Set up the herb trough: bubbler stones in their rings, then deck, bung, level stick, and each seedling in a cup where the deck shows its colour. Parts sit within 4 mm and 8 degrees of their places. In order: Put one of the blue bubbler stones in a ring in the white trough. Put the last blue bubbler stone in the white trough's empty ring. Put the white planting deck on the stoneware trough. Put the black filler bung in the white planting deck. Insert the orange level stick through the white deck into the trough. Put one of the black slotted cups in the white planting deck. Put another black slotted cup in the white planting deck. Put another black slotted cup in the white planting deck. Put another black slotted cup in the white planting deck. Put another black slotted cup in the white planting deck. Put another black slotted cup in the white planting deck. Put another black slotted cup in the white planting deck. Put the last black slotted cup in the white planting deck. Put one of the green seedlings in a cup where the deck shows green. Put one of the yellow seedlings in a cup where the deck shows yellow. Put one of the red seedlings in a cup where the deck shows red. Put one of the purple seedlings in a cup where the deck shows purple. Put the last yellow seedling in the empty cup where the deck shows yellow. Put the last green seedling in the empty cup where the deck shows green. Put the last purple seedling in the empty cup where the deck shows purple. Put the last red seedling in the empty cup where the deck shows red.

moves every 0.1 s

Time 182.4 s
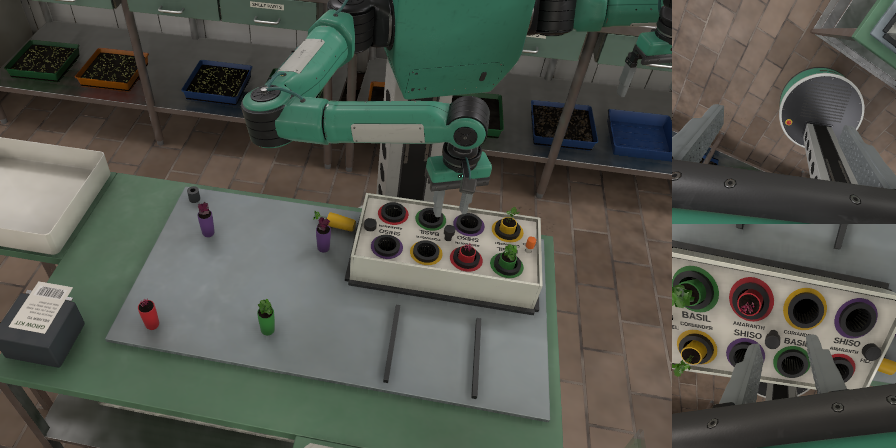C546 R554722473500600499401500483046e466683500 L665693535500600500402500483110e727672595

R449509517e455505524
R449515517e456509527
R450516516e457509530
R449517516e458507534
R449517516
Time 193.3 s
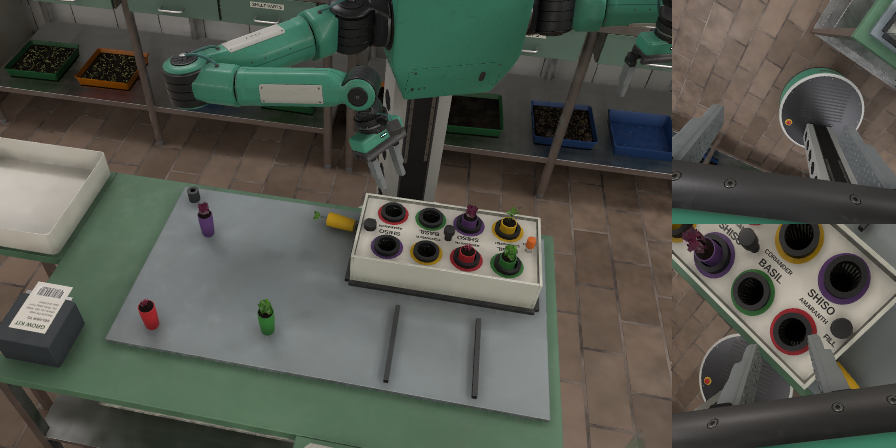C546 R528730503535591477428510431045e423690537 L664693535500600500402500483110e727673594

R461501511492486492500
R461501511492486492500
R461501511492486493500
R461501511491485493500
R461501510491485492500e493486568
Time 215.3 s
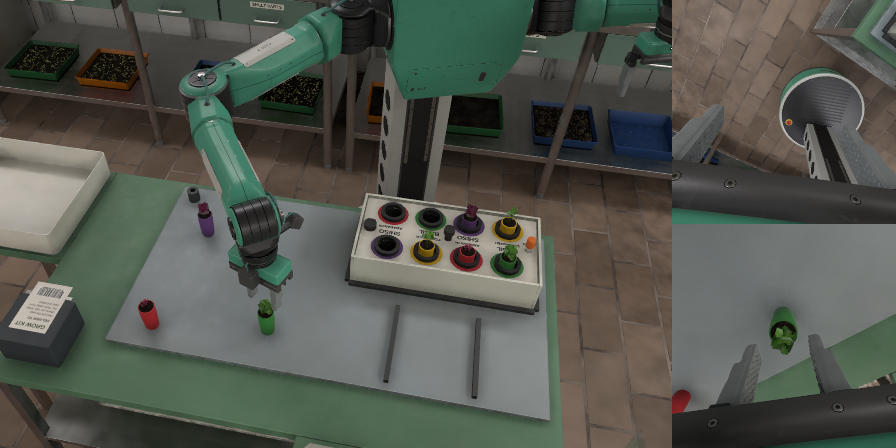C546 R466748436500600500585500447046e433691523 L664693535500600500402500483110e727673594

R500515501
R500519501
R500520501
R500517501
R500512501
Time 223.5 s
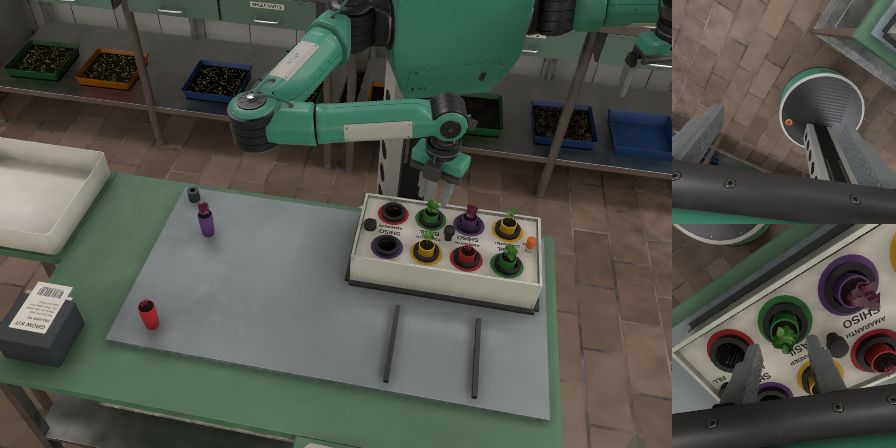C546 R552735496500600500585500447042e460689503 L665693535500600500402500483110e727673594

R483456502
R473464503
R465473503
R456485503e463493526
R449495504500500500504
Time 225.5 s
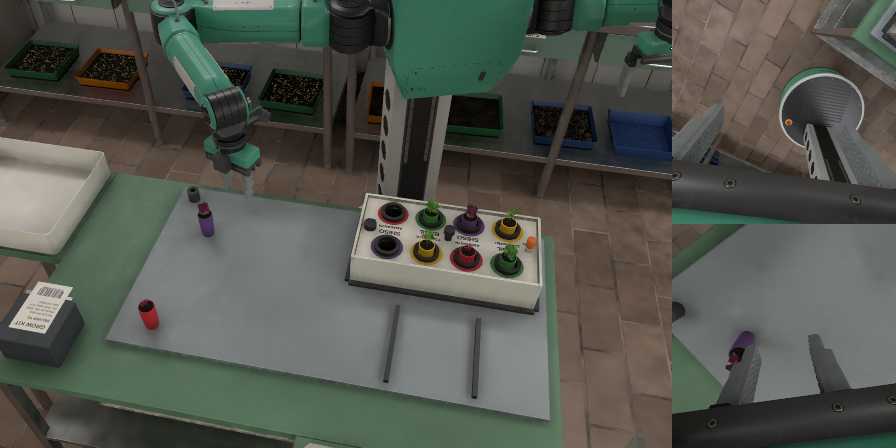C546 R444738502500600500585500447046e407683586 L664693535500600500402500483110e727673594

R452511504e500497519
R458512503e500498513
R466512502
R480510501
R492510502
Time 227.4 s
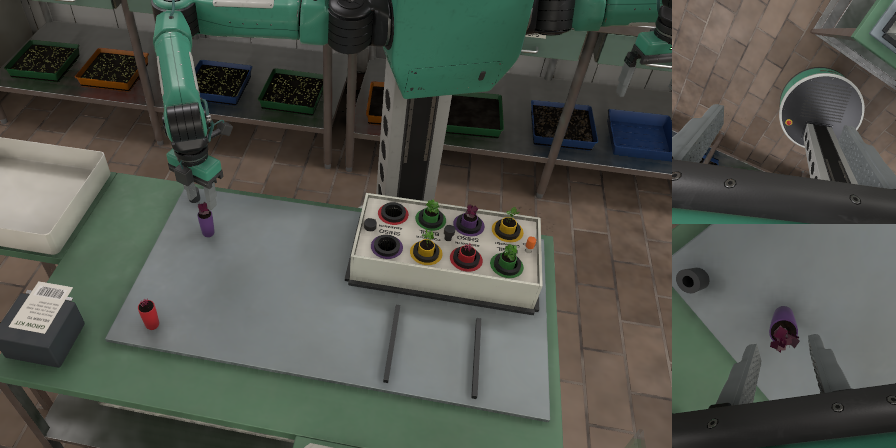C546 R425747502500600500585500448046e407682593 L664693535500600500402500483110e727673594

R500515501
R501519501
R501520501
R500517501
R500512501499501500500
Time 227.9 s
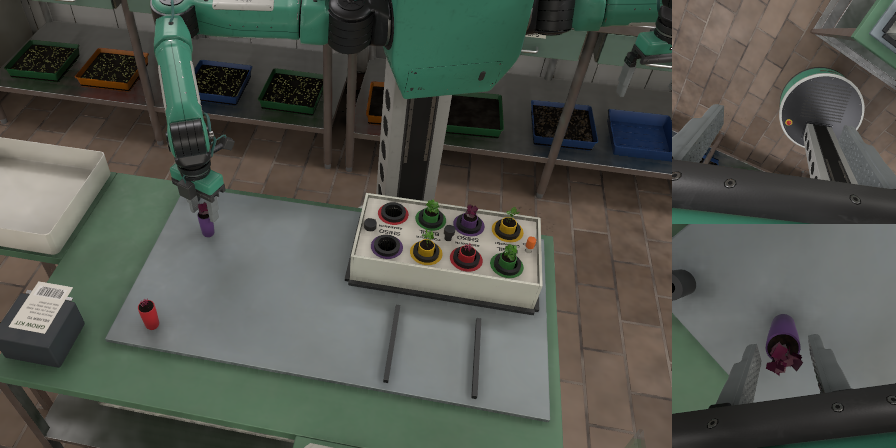C546 R425757502500600500585501448046e407682591 L664693535500600500402500483110e727673594

R501507501
R501503502500500500500
hold
hold
R500499500500500500484
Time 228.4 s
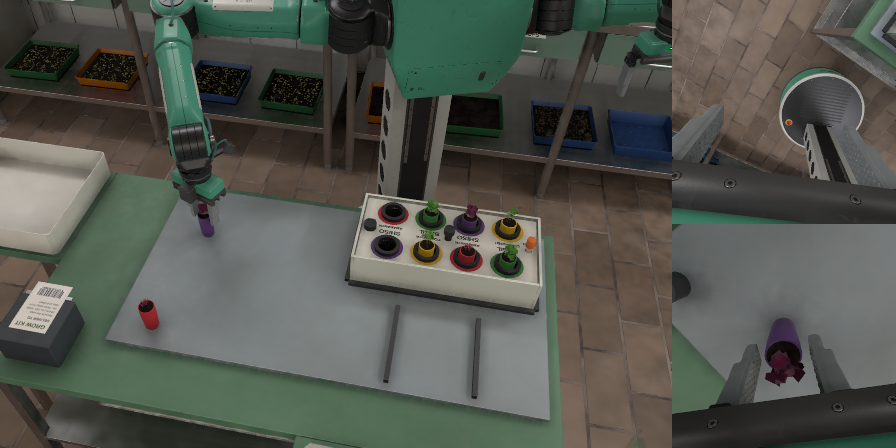C546 R426759502500600500585500447046e407682591 L664693535500600500402500483110e727673594

hold
hold
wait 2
R501499502500500500497
hold
hold
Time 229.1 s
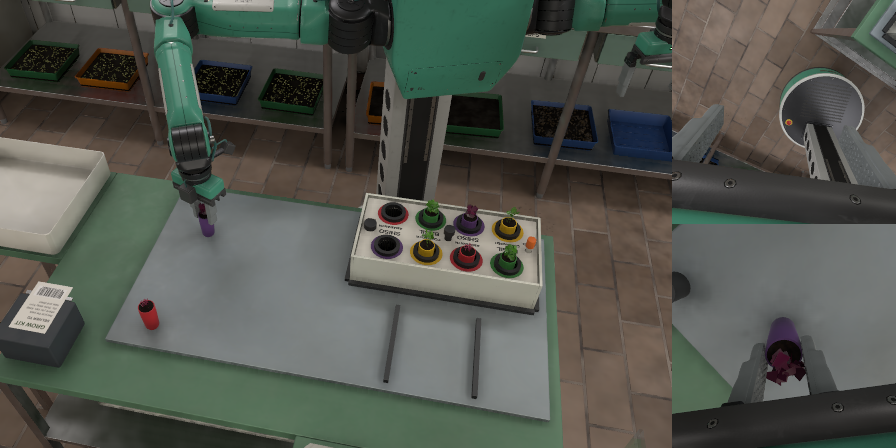C546 R426759502500600500585500447032e407682591 L664693535500600500402500483110e727673594

R500499501
R501498501
R504491500
R509484498
R520481496
R532480493
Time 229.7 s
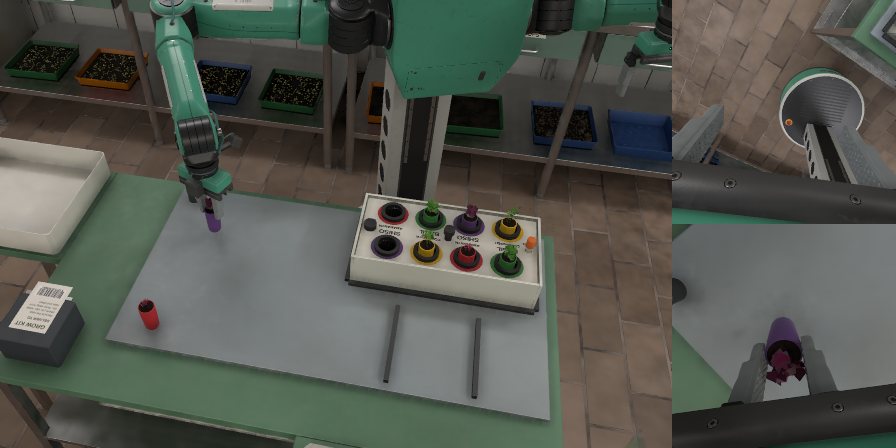C546 R432753500500600500585500447032e407682589 L664693535500600500402500483110e727673594

R541481491
R545481490
R547481489
R548482489
R549483489
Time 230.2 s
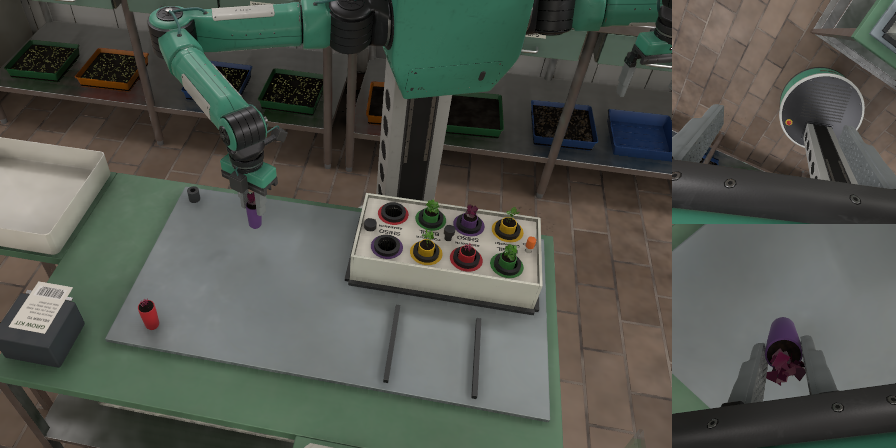C546 R458743494500600500585500447032e408684575 L664693535500600500402500483110e727673594

R548483489
R547483489
R548483489500499500500e513501455
R548484489e516499454
R549485489e520498453
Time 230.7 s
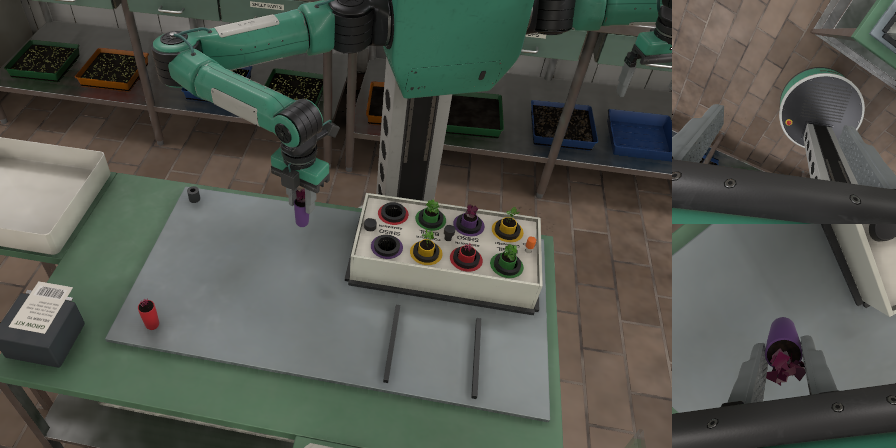C546 R485735487500600500585500447032e415686552 L664693535500600500402500483110e727672594

R549488489500500500500
R549489488
R549491488
R550494488
R548498489
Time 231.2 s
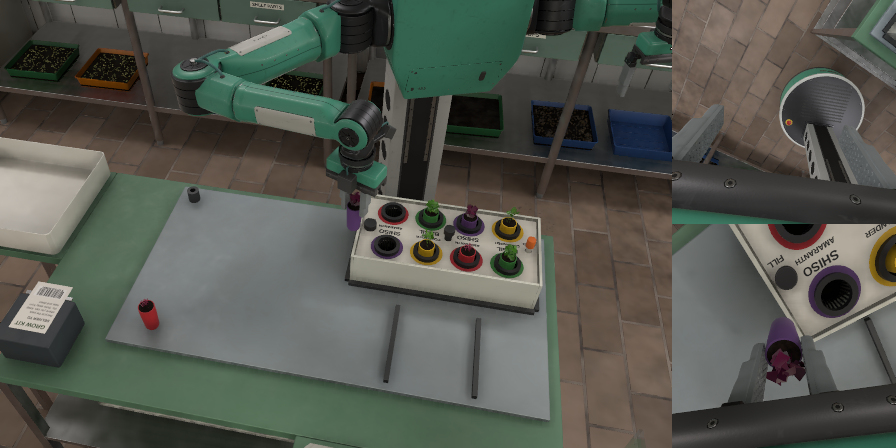C546 R512730480500600500585500447032e430686527 L664693535500600500402500483110e727672594

R544501490e532498465
R536504492
R526507494
R515509497
R505509499
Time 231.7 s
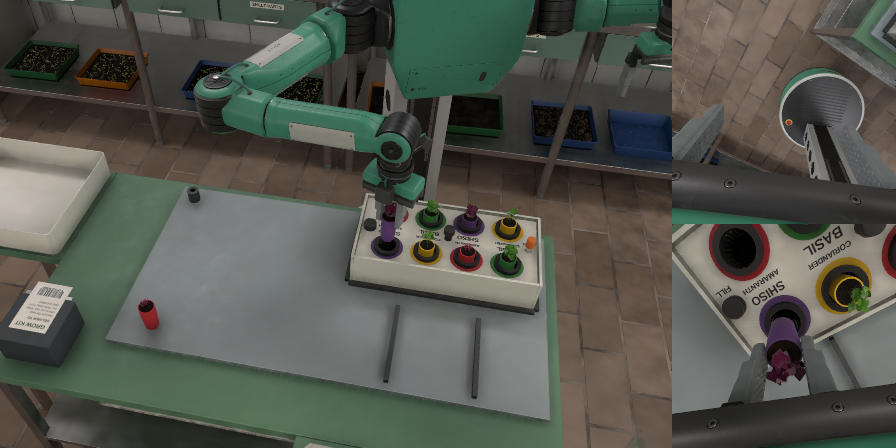C546 R528734476500600500585500447032e443687514 L665693535500600500402500483110e727673594

R501506501
hold
R499499501
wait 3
R499499501
R498499501
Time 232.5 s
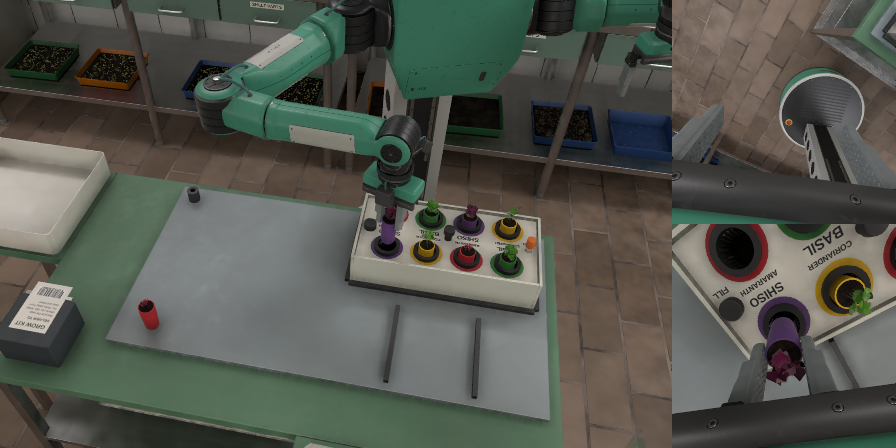C546 R528735476500600500585500447032e443688514 L665693535500600500402500483110e727673594

hold
hold
hold
R500503500
R500507499
R500512500
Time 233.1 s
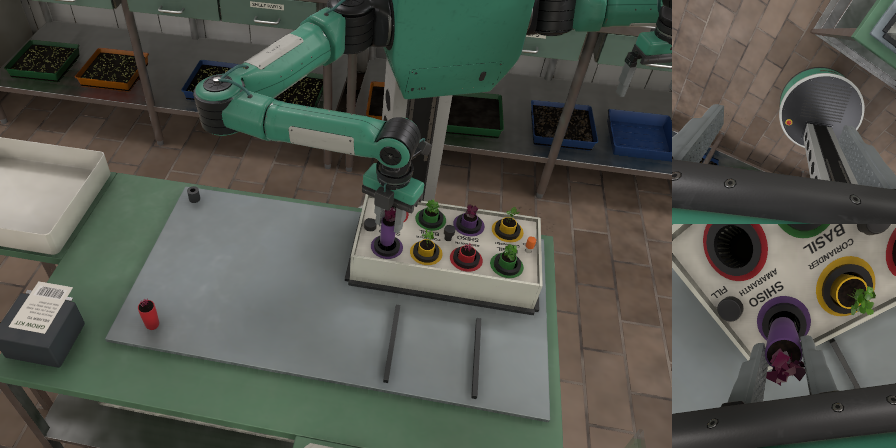C546 R527737476500600500585500447032e443688514 L665693535500600500402500483110e727673594

R499516501
R499520501
R499521501
R500518501
R500513501
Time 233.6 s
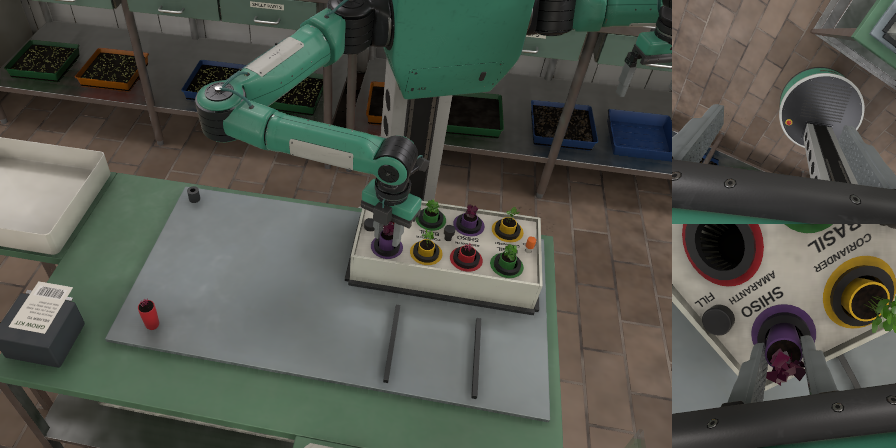C546 R527748476500600500585500447032e443693515 L664693535500600500402500483110e727673594

R500508501
R500504501
hold
hold
R499500501500500500510
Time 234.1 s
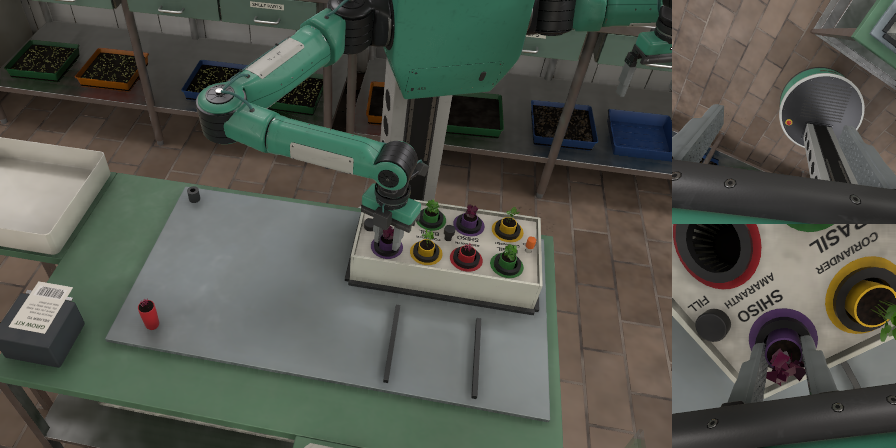C546 R527750476500600500585500447032e443694515 L664693535500600500402500483110e727673594

hold
hold
hold
R500493501
R500484501
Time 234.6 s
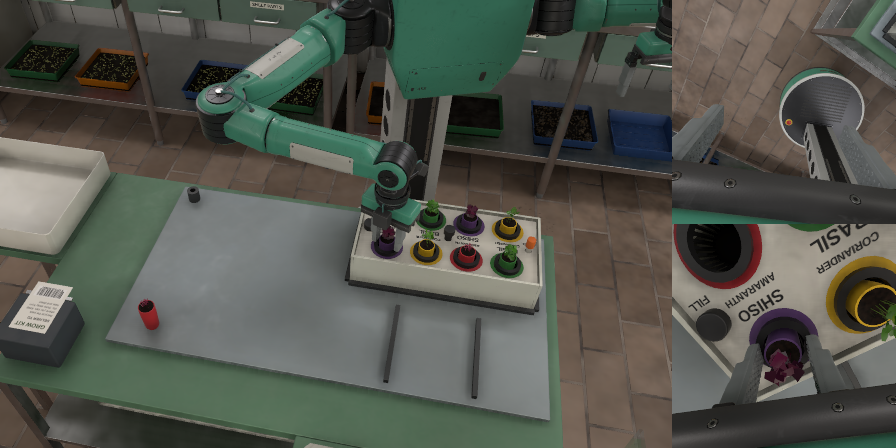C546 R527750476500600500585500447042e443694515 L664693535500600500402500483110e727673594

R499472501
R497461501
R493455499e499480500
R487456497500501500500
R478461495500502500500
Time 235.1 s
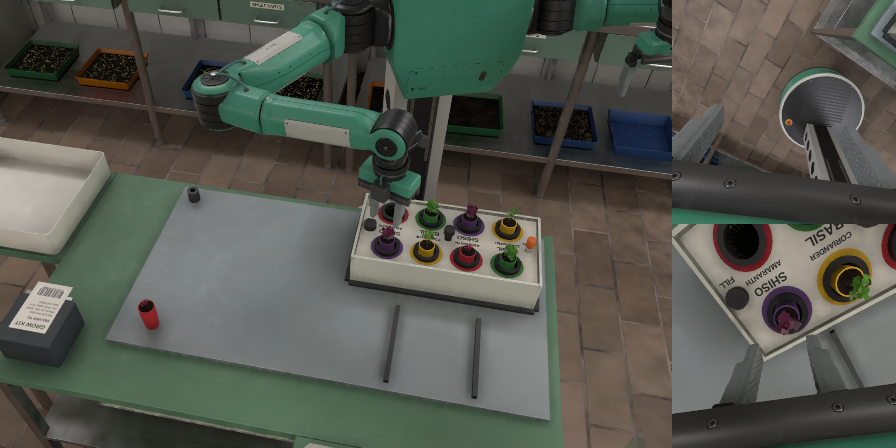C546 R524729475500600500585500447042e441685516 L665693535500600500402500483110e727672594

R470470493500502500500
R461482490500503500500
R453493487500504500500
R449501485500505500504
R448507485500505500500
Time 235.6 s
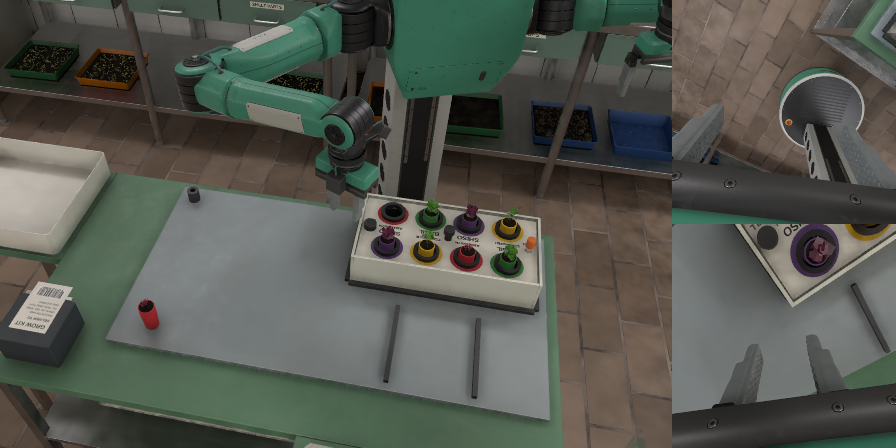C546 R502721468500600500581500441042e431683526 L664693535500600500402500483110e727672594

R450510486500505501500e484502520
R449511485500506501500e486501519
R449510485499506500500e488501517
R450510485499506500500
R450510486500506500500
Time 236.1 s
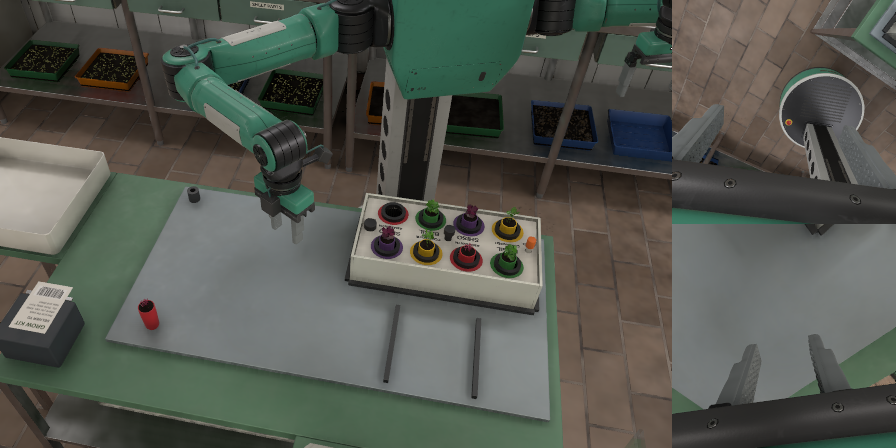C546 R473727459500600500574500433046e423684537 L664693535500600500402500483110e727673594

R449511486500506500500
R450510485499506501500
R450510485499506501500
R450510485500506500500
R450510485500506500500
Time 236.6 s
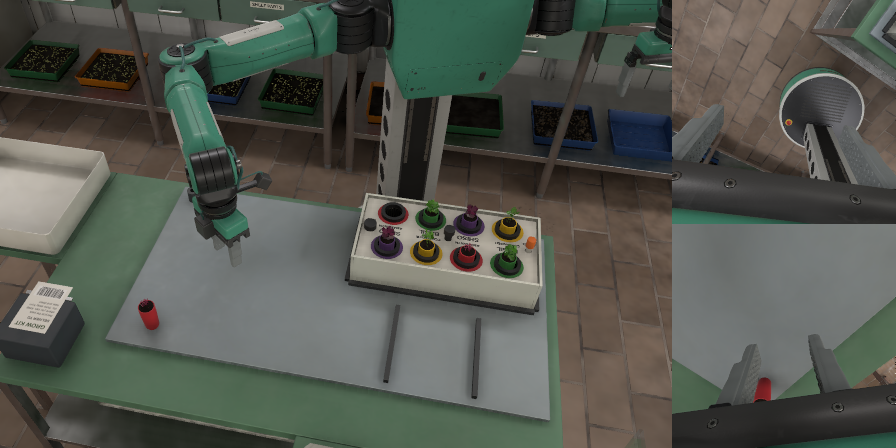C546 R445733451500600501566500425046e421686540 L664693535500600500402500483110e727673594

R450510485499506500500
R451510485499505501500
R452510485499505501500e508500487
R453511485499504500500e511499483
R458511487499503500500
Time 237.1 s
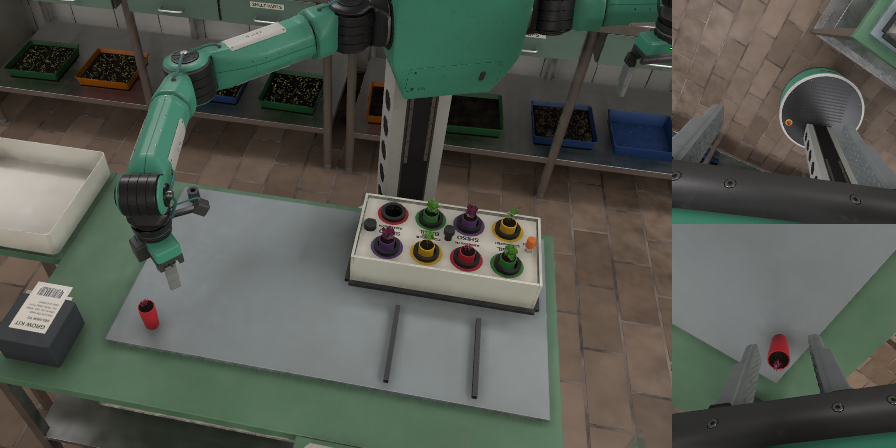C546 R417740442501600500558500419046e424687535 L664693535500600500402500483110e727672594

R466511490499502501500
R477511493
R489510496500501501500
R497507499
hold
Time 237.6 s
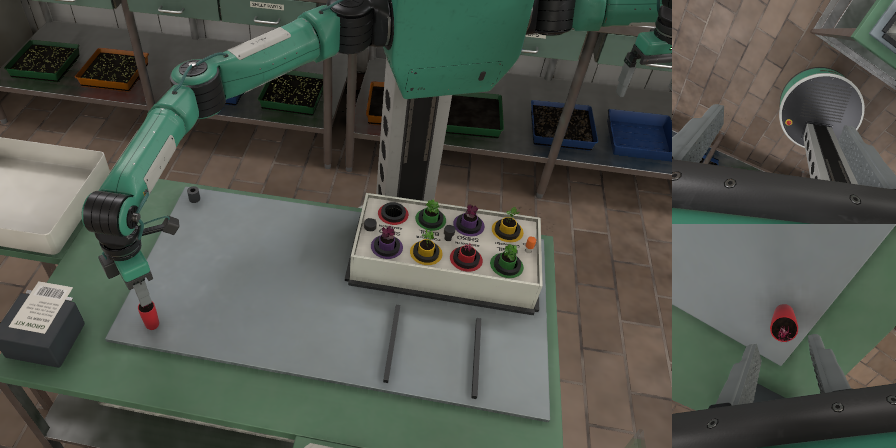C546 R405746438500600500556500417046e429689529 L664693535500600500402500483110e727672594

hold
hold
R501499501
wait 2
R503499501
hold
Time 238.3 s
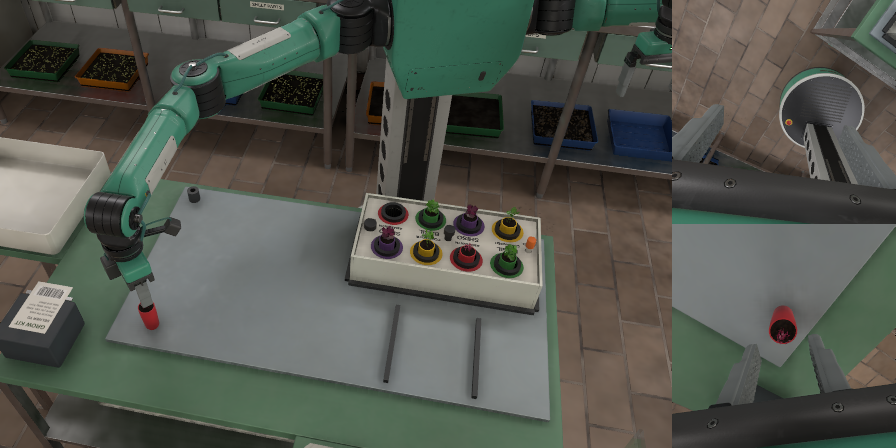C546 R406747438500600500556500417046e428689529 L664693535500600500402500483110e727672594

hold
hold
R500500502
R500502502
R501508502
R501515502
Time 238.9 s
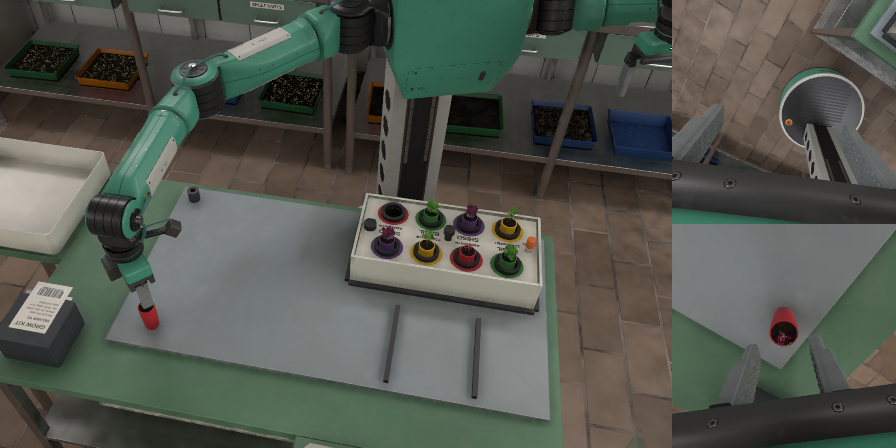C546 R406749439500600500556500417046e428690529 L664693535500600500402500483110e727672594

R501519501
R501520501
R501516501
R500512501
R500507501
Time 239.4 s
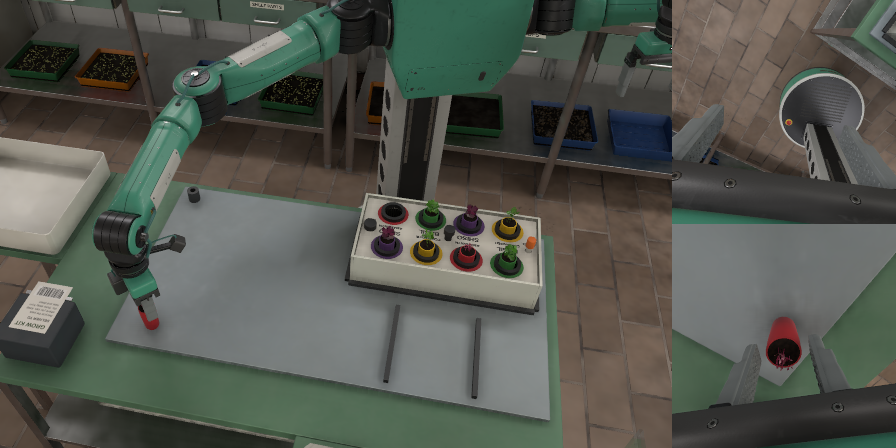C546 R406759439500600500556500417046e429694529 L664693535500600500402500483110e727672594

R501503502
hold
R500499501
R500498501500500500484
hold
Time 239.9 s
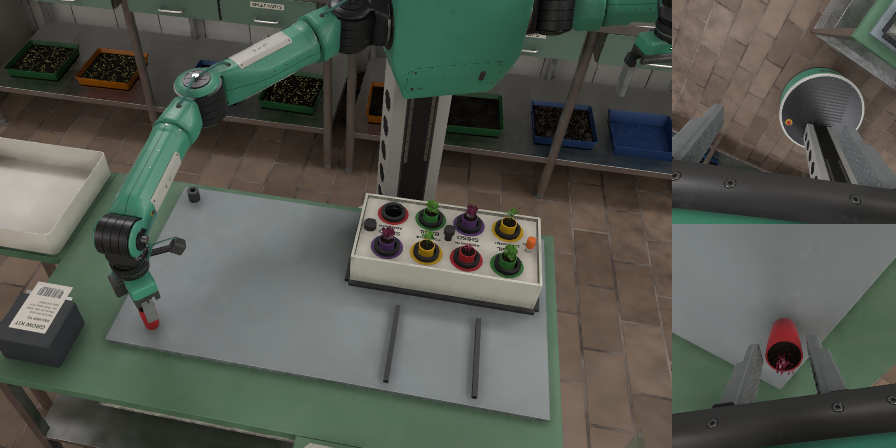C546 R406760439500600500556500417033e429694528 L664693535500600500402500483110e727672594

hold
hold
R501499501499500500497
hold
R500498502500500500500
hold
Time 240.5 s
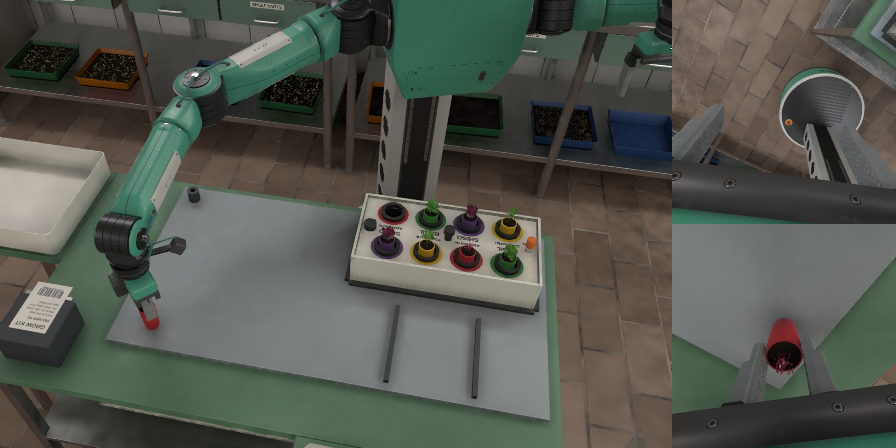C546 R406760439500600500556500417032e429694529 L664693535500600500402500483110e727672594

R501499501
R502498501
R504491503
R509484506
R520482511500499500500
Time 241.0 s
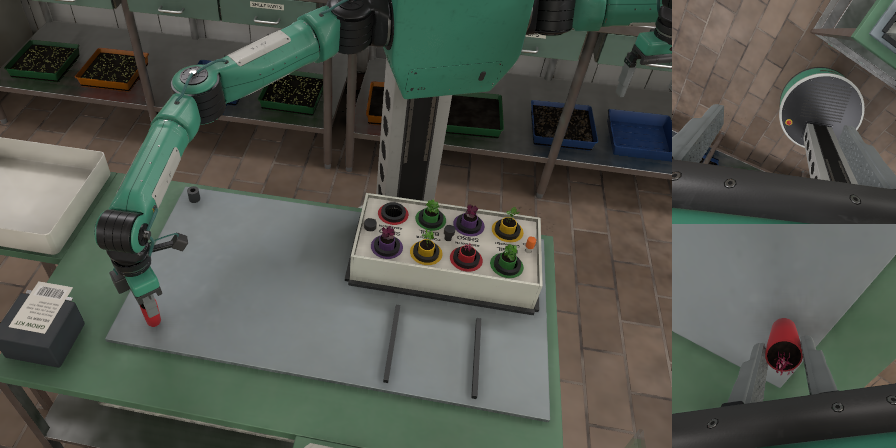C546 R408757440500600500556500417032e427693531 L664693535500600500402500483110e727672594

R530482516500498500500
R538482521500497500500
R544483523500497500500
R547484523500496500500
R547485524501496499500
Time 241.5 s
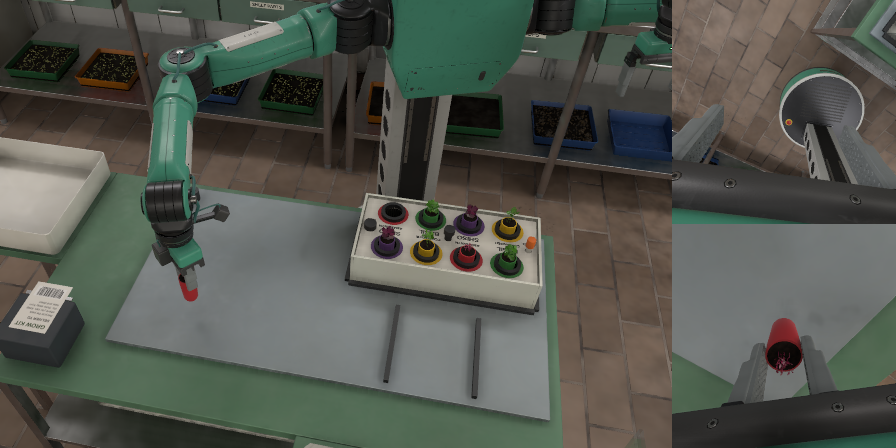C546 R429748450499600499560500420032e419690543 L664693535500600500402500483110e727672594

R546486524501496499500
R546487524500495500500
R547486524500494500500
R547485524501495499500
R547486523501495499500e500495498
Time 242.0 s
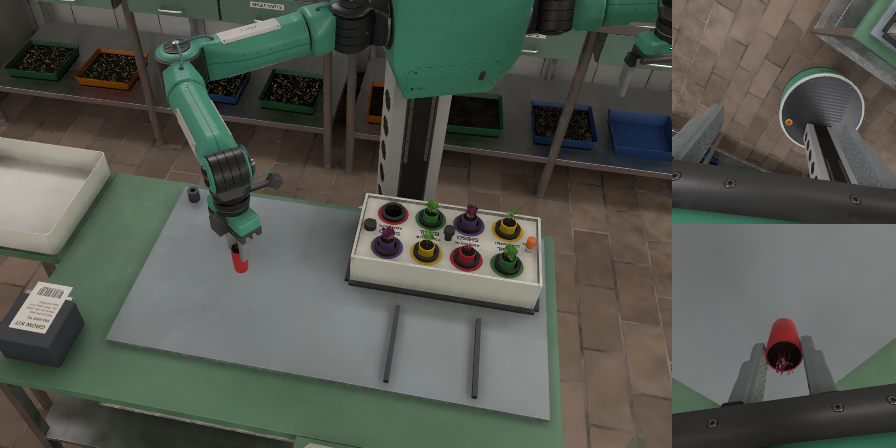C546 R454741462499600499567500426032e417688548 L664693535500600500402500483110e727672594

R547487523501494500500
R547486523500494500500
R545487523500495499500
R546487524501495499500
R546488524501495500500
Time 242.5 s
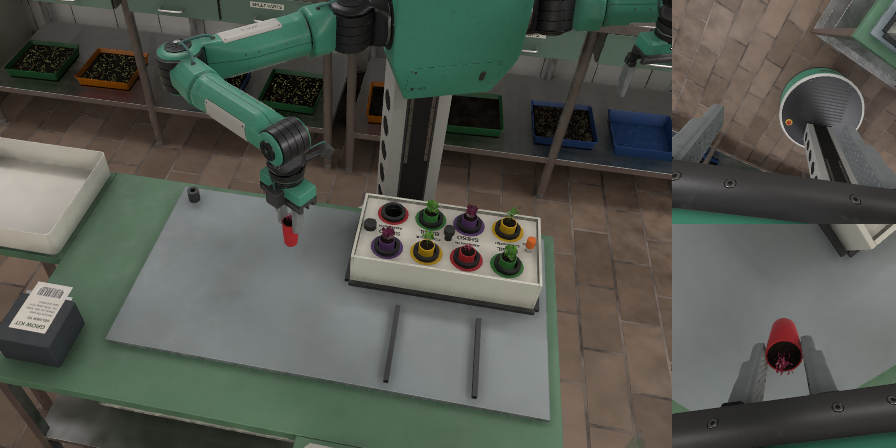C546 R479734475500600500575500433032e418687545 L664693535500600500402500483110e727673594

R547490523500494500500
R546492523500494500500e511496479
R547494524500495500500
R546495524500496500500
R546498524501496500500
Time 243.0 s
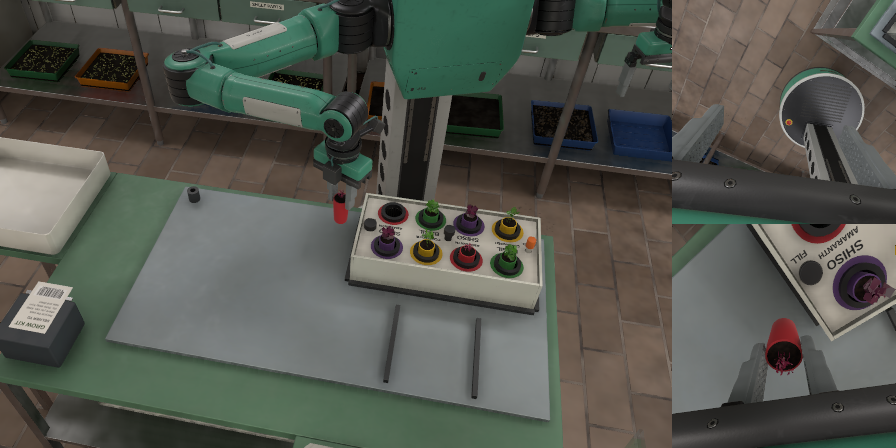C546 R505730487499600499581500441032e425686533 L664693535500600500402500483110e727673594

R546500523501496499500
R544501522500496499500
R541503521500497500500
R534505518500498500500e523500476
R525506513
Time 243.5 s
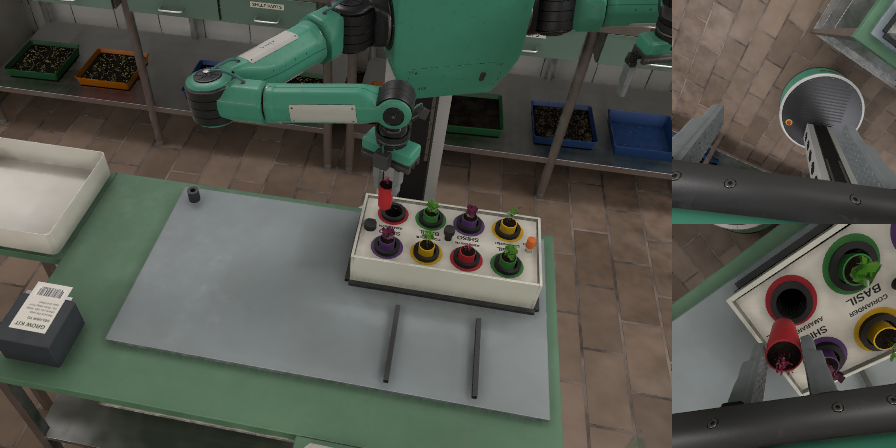C546 R529732499499600500584500446032e439687518 L665693535500600500402500483110e727673594

R514508508500499499500
R505509504
R501505502
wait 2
R499499501
hold
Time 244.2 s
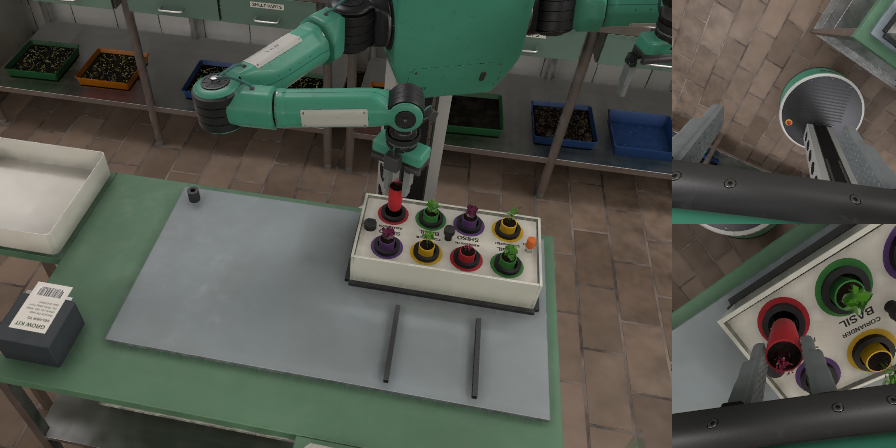C546 R533735501500600500585500447032e441688515 L665693535500600500402500483110e727673594

R498500501
R497500501
hold
hold
hold
R500502500
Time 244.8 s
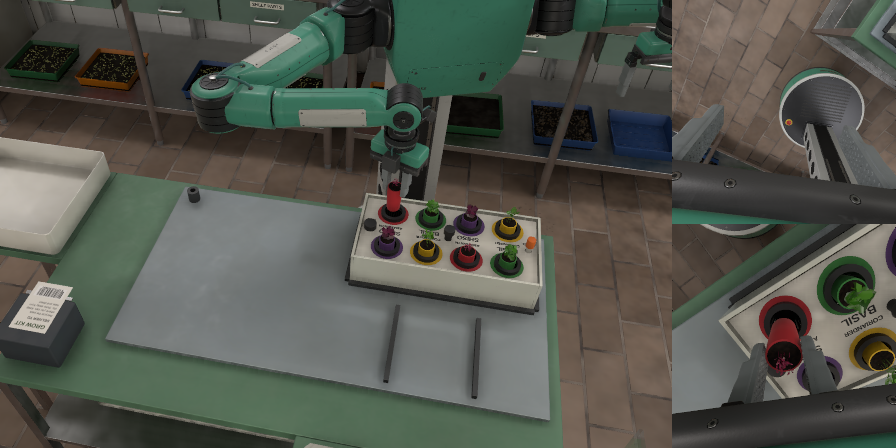C546 R532735501500600500585500447032e441688516 L664693535500600500402500483110e727673594

R500506500
R500511501
R500516501
R500520501
R499521501
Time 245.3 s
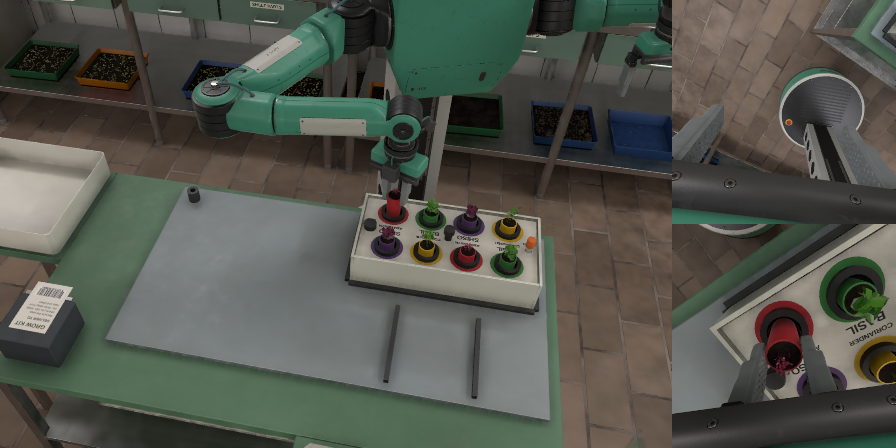C546 R533742501500600500585500447032e441692516 L665693535500600500402500483110e727673594

R499517501
R500513501
R500508501
R499504501
R499501501
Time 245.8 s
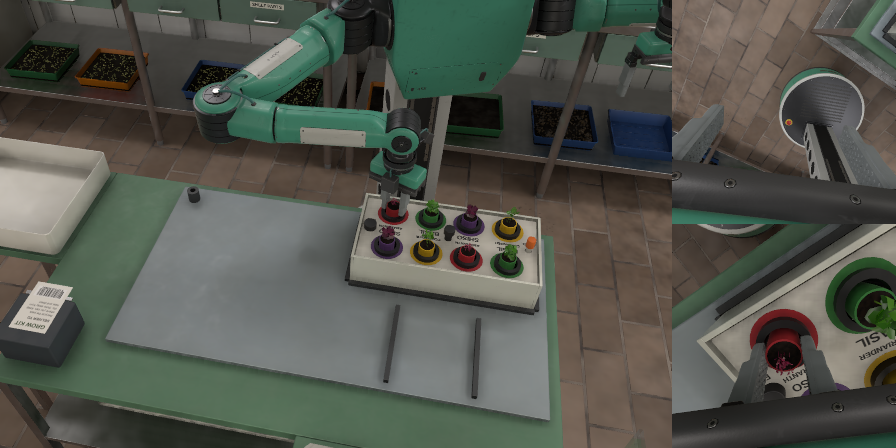C546 R532750501500600500585500447032e441695517 L665693535500600500402500483110e727673594

hold
hold
hold
R500500501500500500510
hold
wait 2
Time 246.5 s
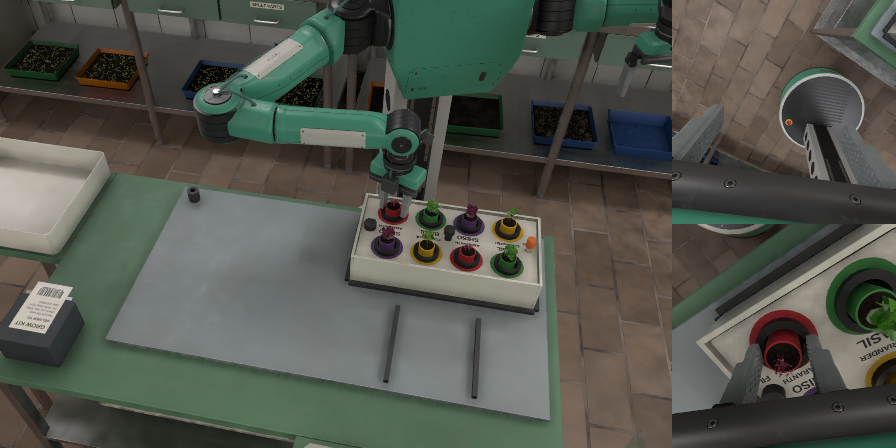C546 R533750501500600500585500447042e441695516 L665693535500600500402500483110e727673594

R499494501
R499486501
R499476501
R498467501e502482498
R495460502
